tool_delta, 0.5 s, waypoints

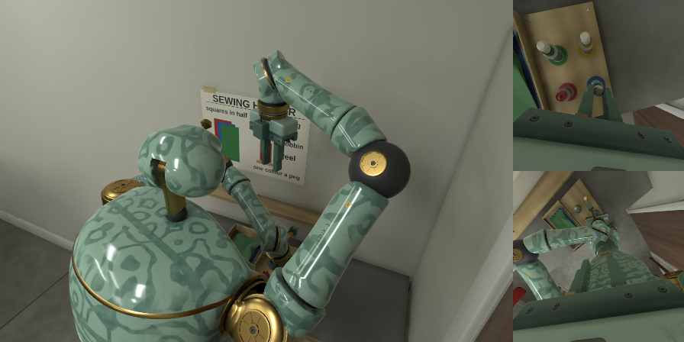R 38 395 665, 0 100 0, 63 0 -77, 30. L 105 837 712, 26 94 22, 63 1 -78, 17. Base. Camera 1749, 0 53 85, 100 -1 0

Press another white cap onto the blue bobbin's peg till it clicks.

R500500500 L496500511500500500493 B500500500
